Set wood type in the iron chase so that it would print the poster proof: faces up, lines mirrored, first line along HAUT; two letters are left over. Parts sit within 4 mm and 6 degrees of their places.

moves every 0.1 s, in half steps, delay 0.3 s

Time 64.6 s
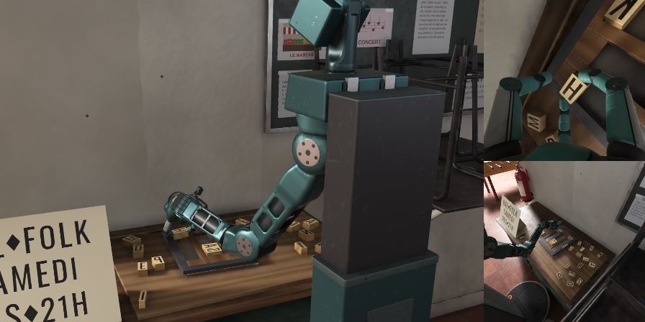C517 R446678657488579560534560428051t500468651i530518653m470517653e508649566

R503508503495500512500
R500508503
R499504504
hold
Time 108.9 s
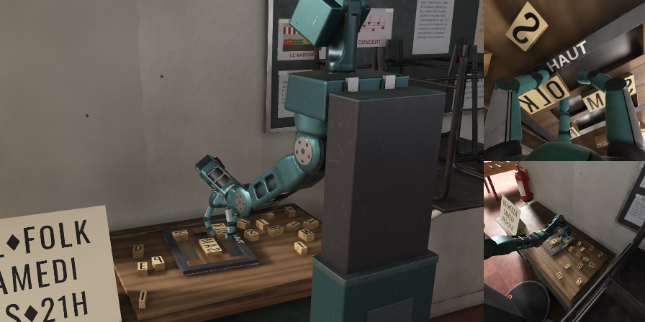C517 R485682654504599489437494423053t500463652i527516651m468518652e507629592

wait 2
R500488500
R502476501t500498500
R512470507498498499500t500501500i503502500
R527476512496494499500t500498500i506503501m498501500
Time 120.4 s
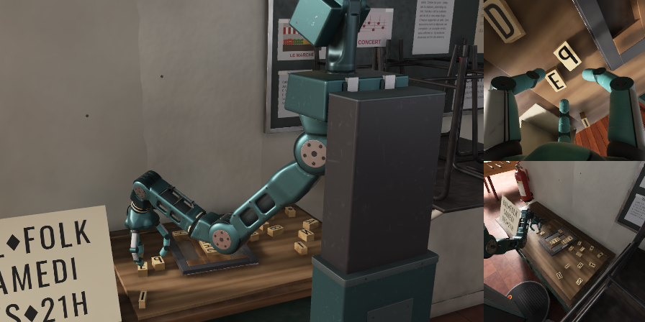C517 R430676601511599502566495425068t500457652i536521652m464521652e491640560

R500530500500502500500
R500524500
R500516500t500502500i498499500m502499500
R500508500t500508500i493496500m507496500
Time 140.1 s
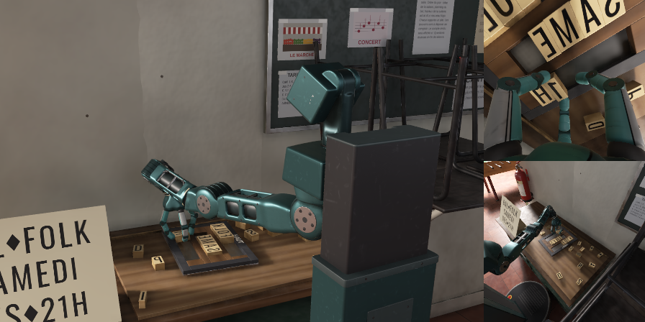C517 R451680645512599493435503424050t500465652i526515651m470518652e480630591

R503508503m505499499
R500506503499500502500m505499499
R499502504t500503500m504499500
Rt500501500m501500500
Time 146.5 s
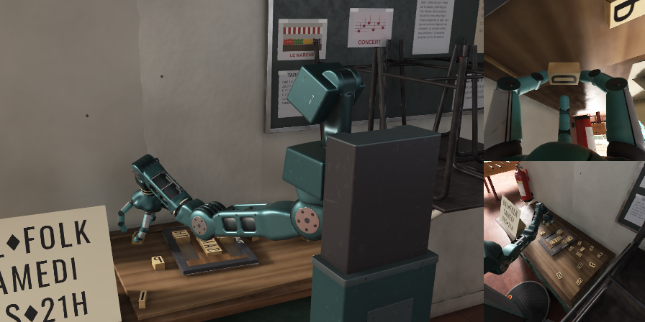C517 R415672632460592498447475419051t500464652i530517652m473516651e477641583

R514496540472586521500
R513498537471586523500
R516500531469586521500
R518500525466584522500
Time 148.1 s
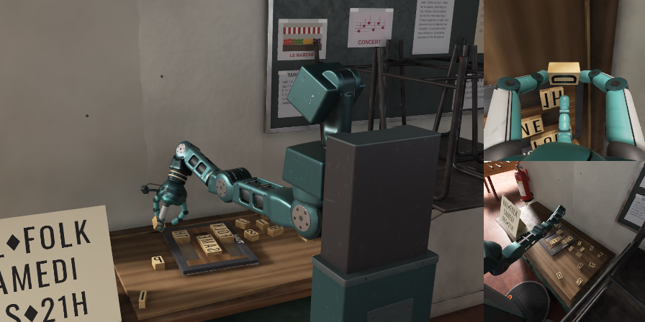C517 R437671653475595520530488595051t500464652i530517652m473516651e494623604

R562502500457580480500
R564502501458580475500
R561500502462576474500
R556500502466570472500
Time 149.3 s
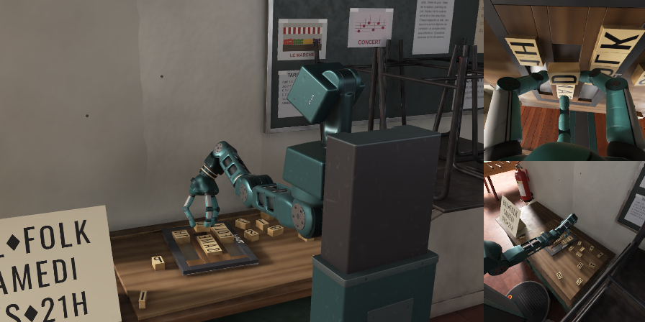C517 R468673653501593463599493485051t500464652i530517652m473516651e510631612

hold
R499510502
R499520504
R499524504499500502500
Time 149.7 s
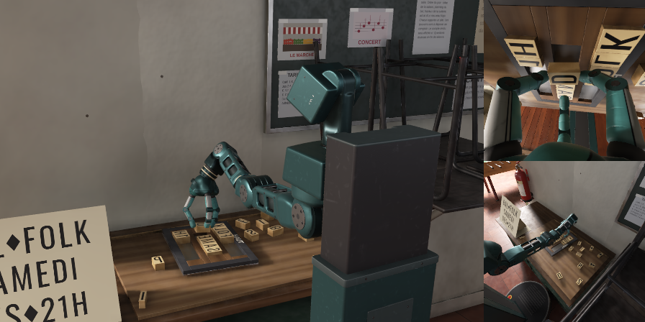C517 R468674653501593462599493485051t500464652i530517652m473516651e510631612

R500520503
R502512501
R503506500501500498500
R501502498502500494500
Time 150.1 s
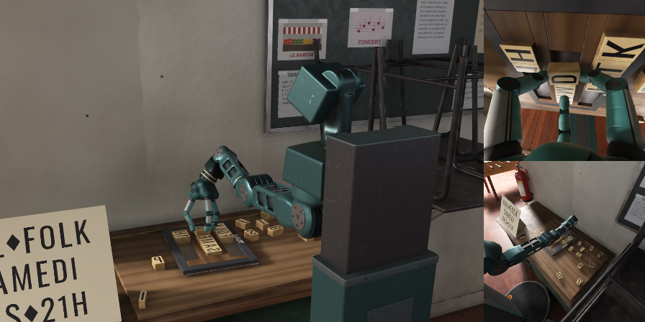C517 R468677653501592462599493485051t500464652i530517652m473516651e510630612

R500502497503500490500
R497504497506500487500
R495506496506500484500
R497508495503500490500
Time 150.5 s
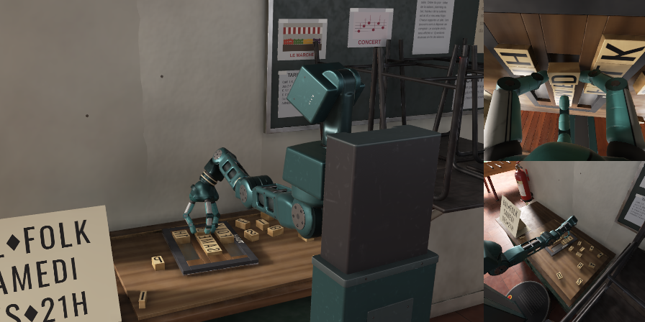C517 R468679653503593463598490485051t500464652i530517652m473516651e510631612

R498508496
R500506497501500498500
R501502496t500503499i497498499
Rt500501500i499499500
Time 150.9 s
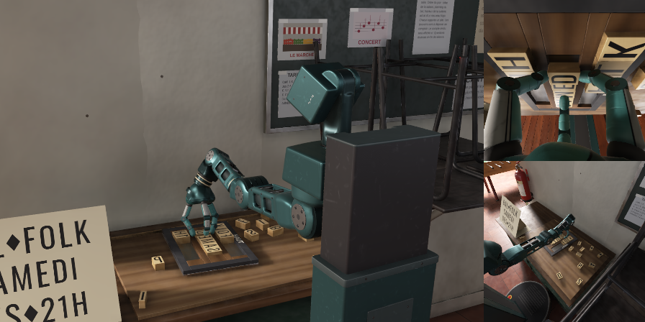C517 R467680652511593466597483485051t500464652i530517652m473516651e507631610

Rt500499500i501500500m499500500
Rt500498500i501501500m499501500
Rt500498500i502501500m498501500
Rt500498500m498501500
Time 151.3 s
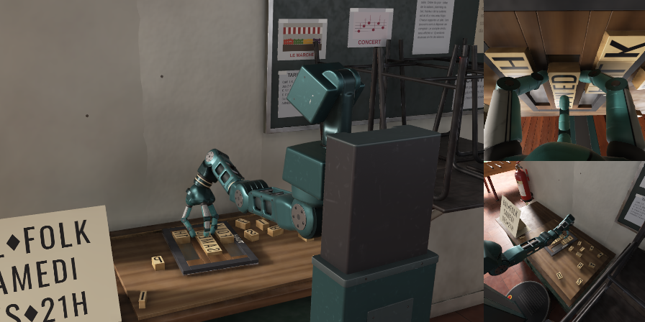C517 R467681652511594467597482484052t500464652i530517652m473516651e507634610

hold
hold
hold
R500488500t500498501
R502476501
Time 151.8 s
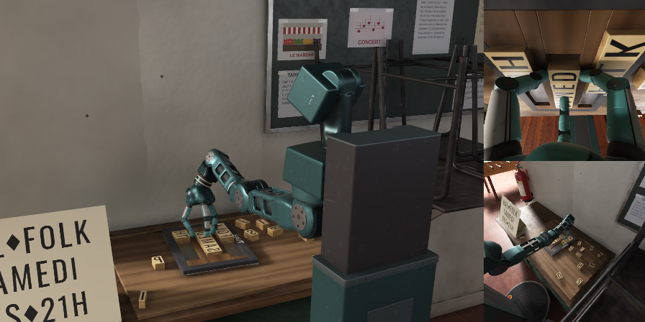C517 R468681652512593466597482485055t500462652i531518652m471517651e507634610

R508472509503500500500t500500501i501501500m498501500
R519476521508500496500t500499500i503502500m495503501
R539484538515502492500t500497500i505503500m493504501
R559492554522502487500
R573496569527502483500
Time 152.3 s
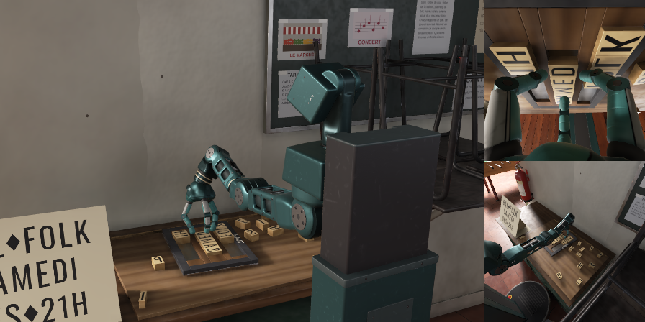C517 R468677652512594467597482485057t500460653i532519652m471517651e507632610

R580496579531504482500m498501500
R584496583535504480500
R586498585537502481500
R584500583535502483500
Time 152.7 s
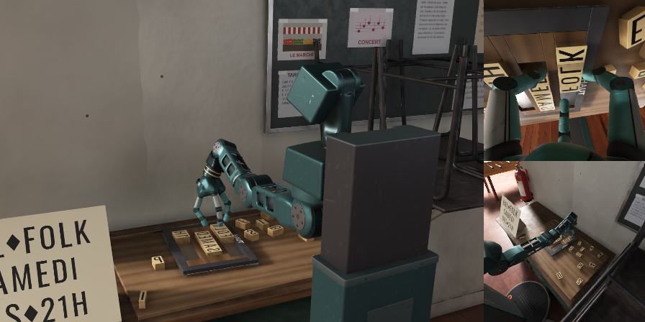C517 R480675664520596481595477480067t500458653i537521652m464521652e510630612

R587500583537502481500
R587502583537502481500
R584502580537502481500
R576502574534502484500
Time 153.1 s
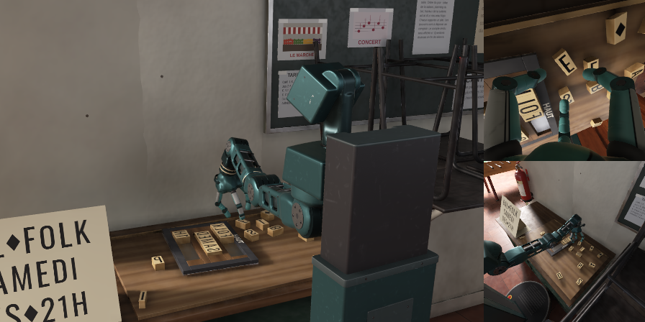C517 R499674683532594505591471471068t500458653i537521652m463521652e516631614

R564504564530500489500
R547504544522500492500
R528504526514500493500
R513500513
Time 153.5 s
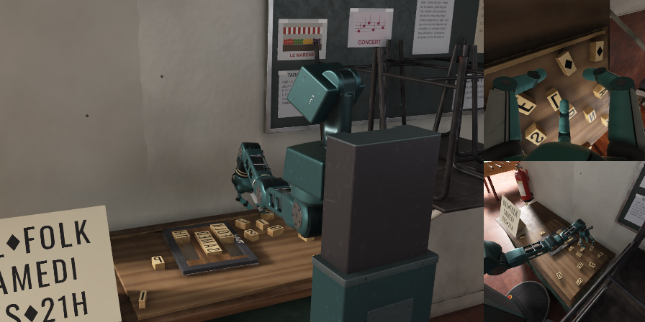C517 R517674701544585528586468461068t500458653i537521652m463521652e523634616

hold
hold
hold
hold
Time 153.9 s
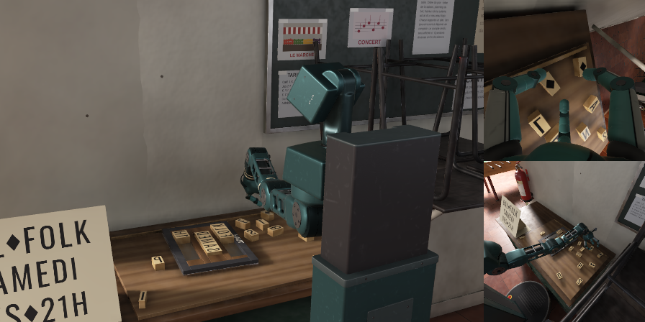C517 R524675708548579537585469457068t500458653i537521652m463521652e525635616

hold
hold
R498500499
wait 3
R500512503502500501500
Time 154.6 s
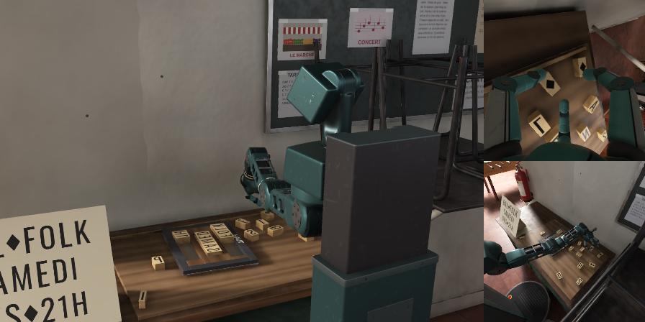C517 R524675709548579538585469457068t500458653i537521652m463521652e525635616

R502524504
R503532503501502498500
R503530503
R500524500
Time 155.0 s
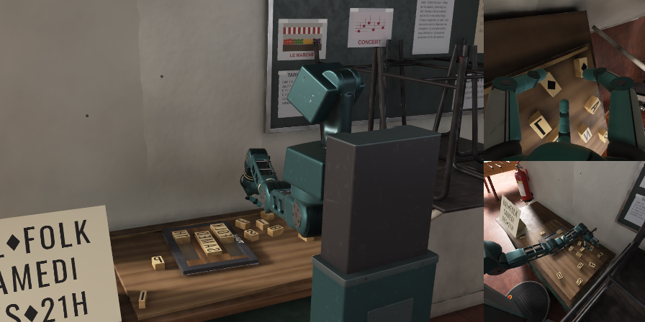C517 R524676709548579538585469457068t500458653i537521652m463521652e525636616

R500514500
R500508500
hold
hold
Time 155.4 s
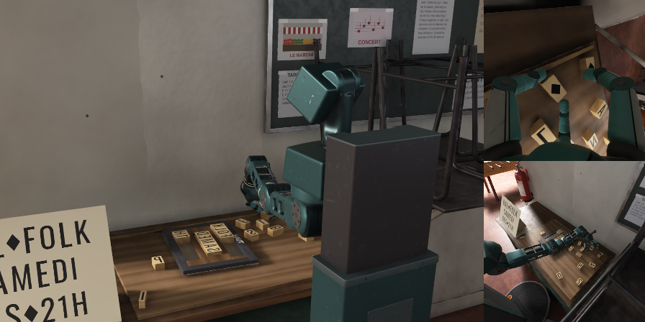C517 R525682709549579538584469456068t500458653i537521652m463521652e525637615

Rt500503499i498499500m502499500
Rt500509500i493496500m507496500
R500502500500500500500t500511500i490494500m510494500
Rt500502500i497498500m503498500
Rt500502499i496498499m504498499
Rt500505499i496498499m506496499
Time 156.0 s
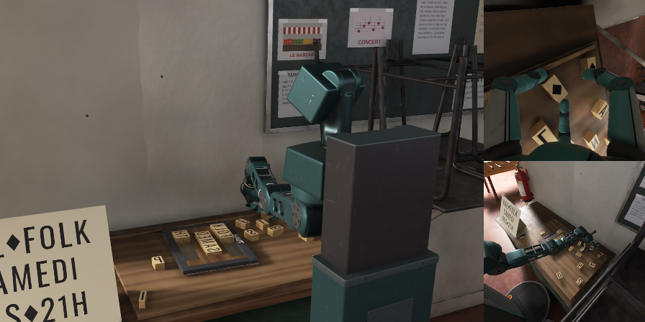C517 R525682709549579538584469456066t500459652i536521652m464521652e526638615

Rm506497499
R500500500
hold
hold
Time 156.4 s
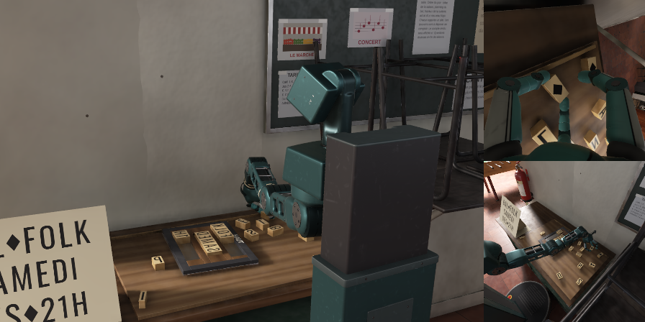C517 R525683709548579538584469456053t500465652i529517652m469518652e526638615

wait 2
R500496500
R500488500e500490500
R500474500e500476500
R500462500e500464500
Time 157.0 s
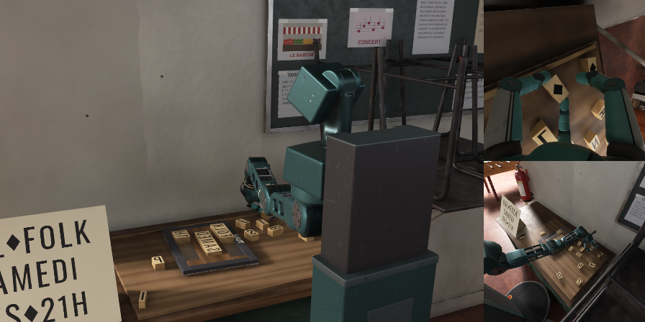C517 R525683709549579538584469456050t500466653i526515651m469518653e526638615

R500454500e500460500
R500454500e500462500
R500460500e500464500
R500464500e500464500
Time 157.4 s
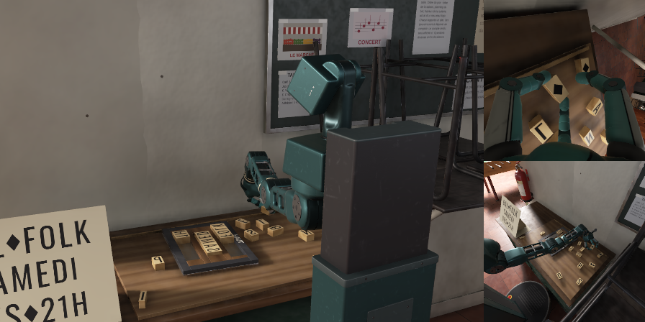C517 R525676709549579538584469456050t500466653i526515651m469518653e526634615

R500466500e500466500
R500468500e501468498
R500468497e501468498
R498464499e501462498
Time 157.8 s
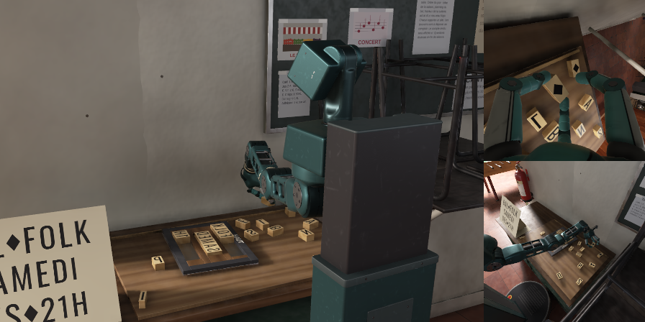C517 R525667709548579538584469456050t500466653i526515651m469518653e526625615

R500460500e500460500
R500462500e500462500
R500464500e501464498
R500462500e500462500
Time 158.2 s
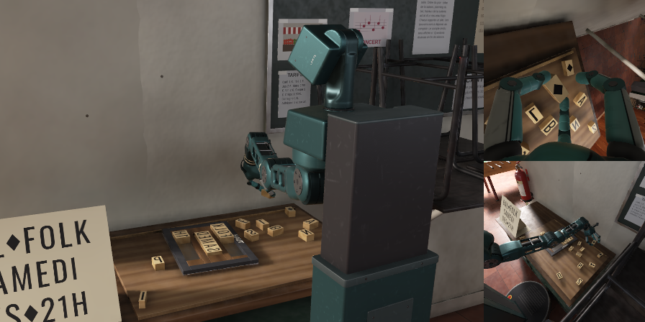C517 R524660709548579538584469456050t500466653i526515651m469518653e525618615

R500464500e500464500
R500466500e500466500
R500468500e501468498
R500468500e501468498
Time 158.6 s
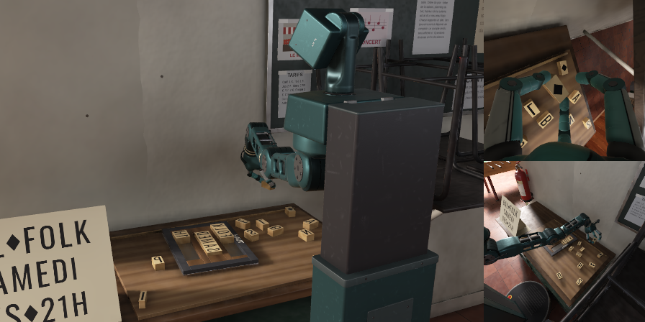C517 R525651709548579538584469456050t500466653i526515651m469518653e525609615

R500476500e501468498
R500488500e500478497
hold
hold
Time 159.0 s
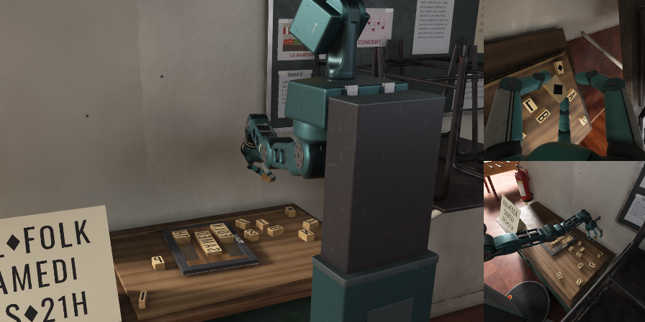C517 R525645709548579538584469456050t500466653i526515651m469518653e526602615

hold
hold
R497500495499496502500
R490504487496492502500
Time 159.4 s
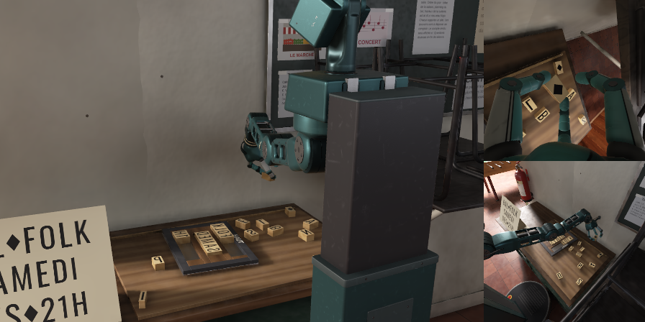C517 R525644709549579538584469456050t500466653i526515651m469518653e526600615

R482514475495484503500
R474520460495476503500
R466526441493466505500
R458530426494458508500
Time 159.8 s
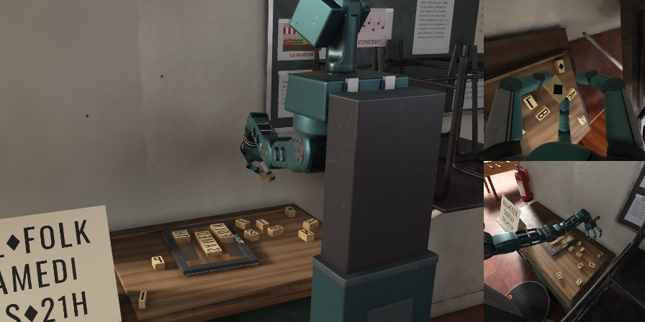C517 R524644708547579539586469459050t500466653i526515651m469518653e526602614

R452536413495452509500
R449540405498448509500
R447542398499444507500
R445542397501442508500
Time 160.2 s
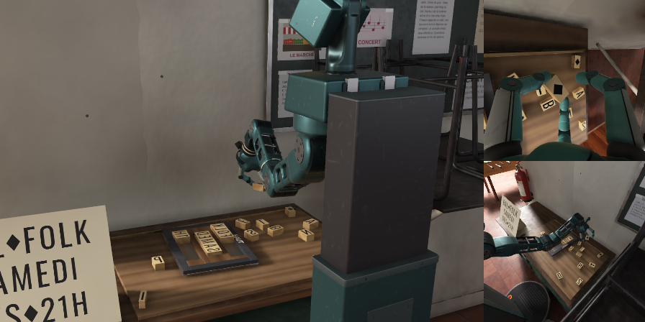C517 R515651694530583547595473487050t500466653i526515651m469518653e527620607

R447544398504442508500
R447544398505444507500
R449542402506446508500
R451540409506450508500
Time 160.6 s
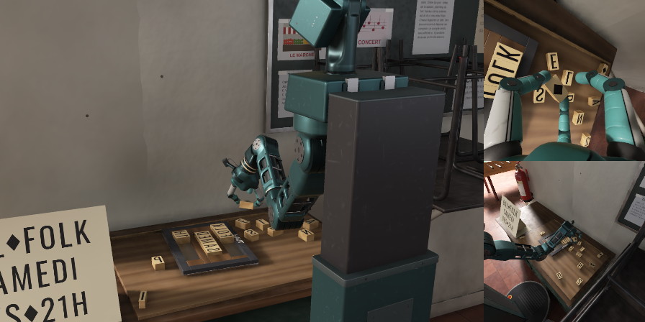C517 R504658675507584554595478522050t500466653i526515651m469518653e530639592

R461534428508460506500
R471528450506470505500
R483522473
R493516489499494502500
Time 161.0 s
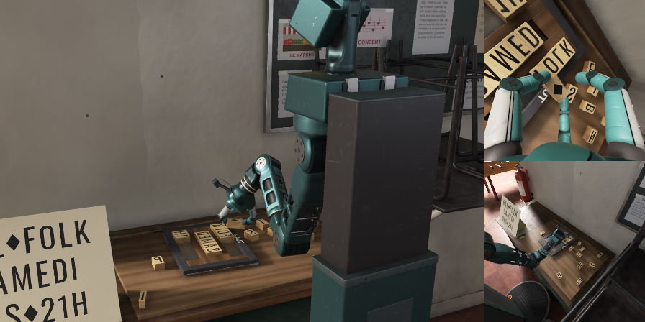C517 R491668652478580556578480559050t500466653i526515651m469518653e532651576

hold
hold
hold
hold
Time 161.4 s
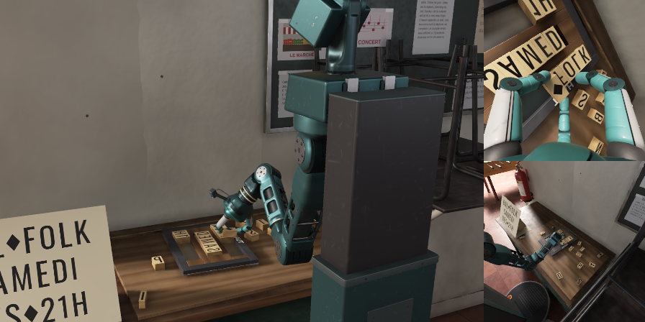C517 R488672646470578555572480567050t500466653i526515651m469518653e533655570

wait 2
R500512497503498500500
R498522493506498499500
R499526494
R498520499503500500500
R500514500
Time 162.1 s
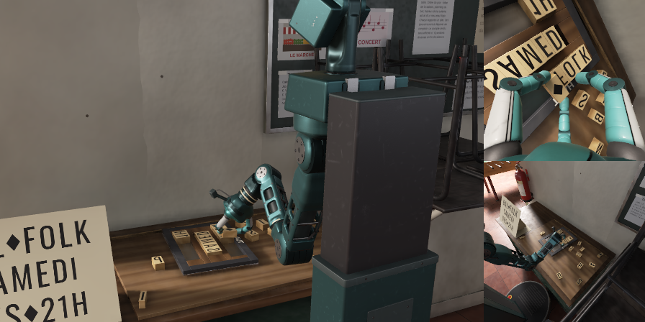C517 R488673646470578555571480567050t500466653i526515651m469518653e534655570

R502506501
R502502501502500494500
R499502502503500490500
R494504501504500485500
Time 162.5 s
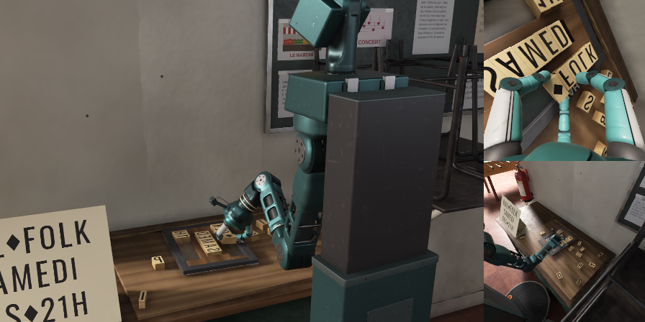C517 R488678646470576557571478567050t500466653i526515651m469518653e534656567

R493506499506500484500
R494506501
R496506502
R497504503
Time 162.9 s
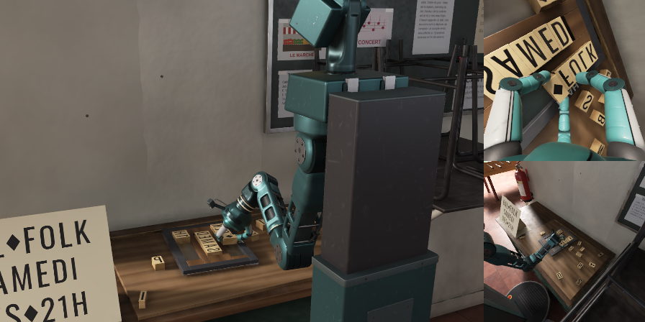C517 R488679646475577559569472566050t500466653i526515651m469518653e533656567

R497502503t500503499m504497499
Rt500501500m502499500
Rt500499500m499500500
Rt500498500i501501500
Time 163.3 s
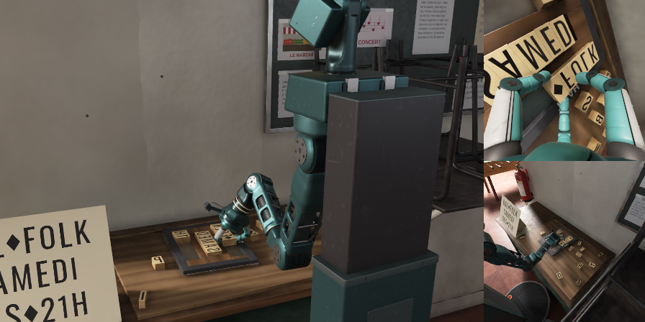C517 R487680646478577560568468566050t500466653i526515651m469518653e532656566

Rt500497500i502501500m498501500
Rt500497500i503502500m498501500
Rt500496500i503502500m497502500
Rt500495500m497502500
Rm497502500
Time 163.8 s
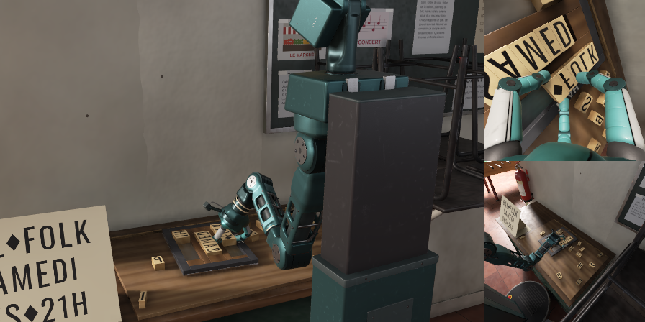C517 R487680647478577560568468566052t500465653i527515652m468519653e532656567

Rt500496501m497502500
Rt500496501
Rm497502500
hold
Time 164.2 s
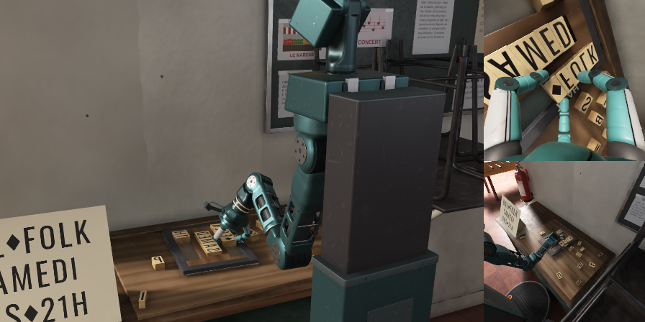C517 R487680647478577560568468566058t500462652i530517652m465520652e532656567

Rt500496501
hold
R500502500
R500492500m499501501
R502480501
R505474512498508499500m502499500
R512476526494520498500t500497500i505503501m501500500
R524486549490542497500t500498499i507504500m500500499
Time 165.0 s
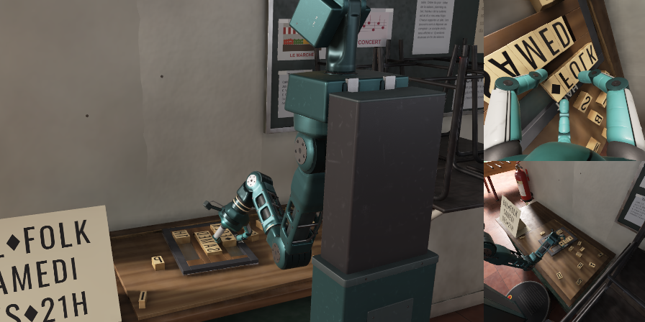C517 R487678647478577560568468566062t500459653i530517652m463521653e532656567

R538498570487562497500t500499499i506504501
R549502588487578500500
R560500597490590499500
R568498593497596500500i501501500
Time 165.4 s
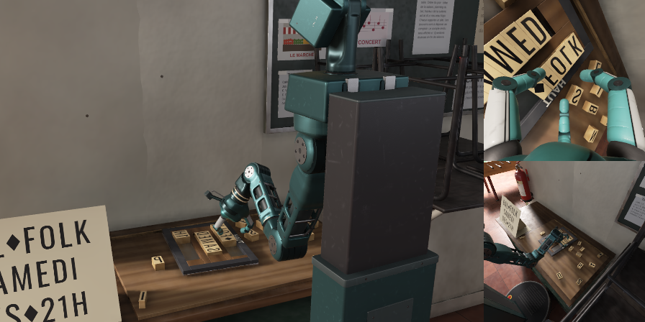C517 R491675654493581559581470551067t500456653i534520652m464521652e530653573

R572496586504596498500
R571496575509584495500
R568496562512570492500
R552498541511550491500
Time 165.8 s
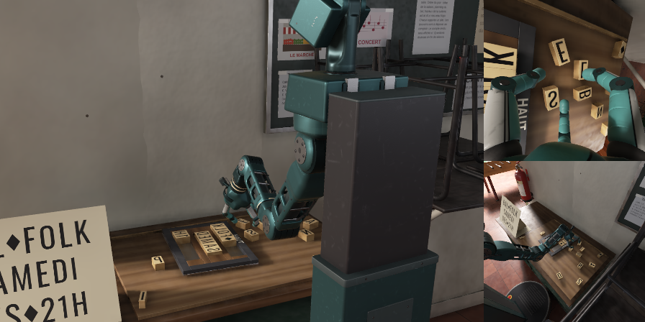C517 R505675674529584545595471491069t500457653i537521653m463521652e526644586

R533500523508530494500
R516500508505512497500
hold
R502498501501500498500
